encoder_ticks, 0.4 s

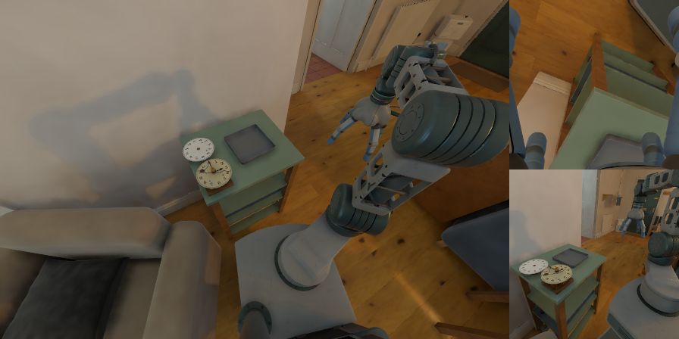R joints 62 -33 -4 108 0 76 -118, 404 -294 230, 0 0 -100, 2 100 0, 160, tips 0 -92 158, 92 0 158, 0 92 158, -92 0 158. Torso joints 501. Base. Camera 10 150 711, 55 -10 -83, -17 -98 0
2749,1677,2000,3282,2047,2911,706,160,0,-92,158,92,0,158,0,92,158,-92,0,158,501,0,0,2048

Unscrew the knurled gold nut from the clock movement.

2637,1659,1899,3382,2050,2910,996,131,0,-72,157,74,0,157,0,74,157,-74,0,157,501,0,0,2048
